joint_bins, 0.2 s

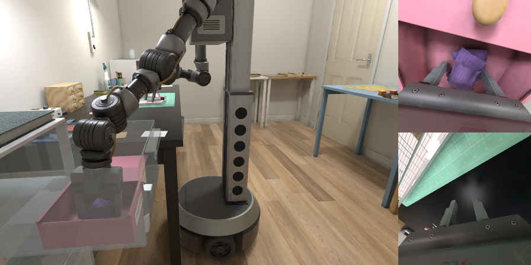R joints -7 9 -17 121 12 -98 -68, 388 -223 823, 24 0 -97, -94 26 -24, 36. L joints 29 27 56 31 19 -61 13, 394 710 693, 7 8 -99, -100 -2 -7, 80. Torso joints 834. Base. Camera 165 1217 1074, -6 -95 -32, -100 6 -1

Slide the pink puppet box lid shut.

128 128 128 128 128 128 128 83 127 126 128 135 130 123 126 186 128 128 128 128
